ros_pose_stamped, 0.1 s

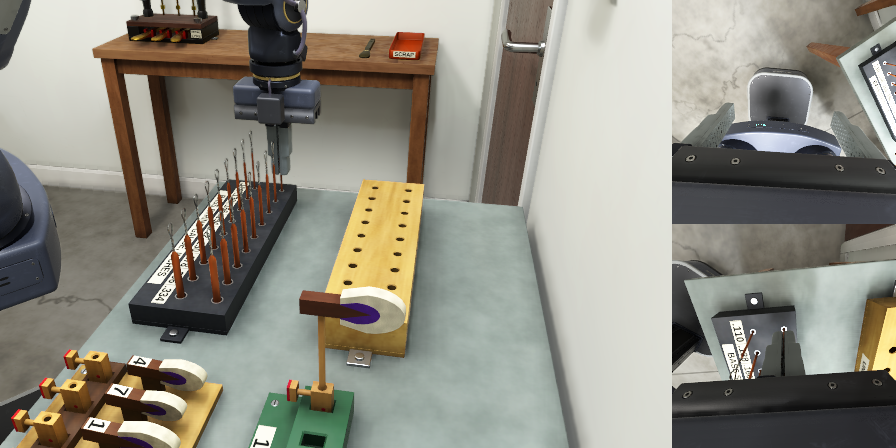R 450 -294 69, 0 0 -100, 65 -76 0, 1. L 377 -5 286, 0 0 -100, 0 -100 0, 110. Camera 23 -953 417, 54 68 -50, 78 -63 0
right_pose: {position: {x: 0.4495, y: -0.2944, z: 0.0692}, orientation: {x: -0.937, y: -0.349, z: 0.000, w: 0.001}}
right_gripper: {position: 0.0012}
left_pose: {position: {x: 0.3775, y: -0.0048, z: 0.2858}, orientation: {x: -1.000, y: 0.000, z: 0.001, w: 0.001}}
left_gripper: {position: 0.1100}

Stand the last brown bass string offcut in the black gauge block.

right_pose: {position: {x: 0.4498, y: -0.2945, z: 0.0694}, orientation: {x: -0.937, y: -0.349, z: 0.000, w: 0.001}}
right_gripper: {position: 0.0242}
left_pose: {position: {x: 0.3776, y: -0.0046, z: 0.2857}, orientation: {x: -1.000, y: 0.000, z: 0.001, w: 0.000}}
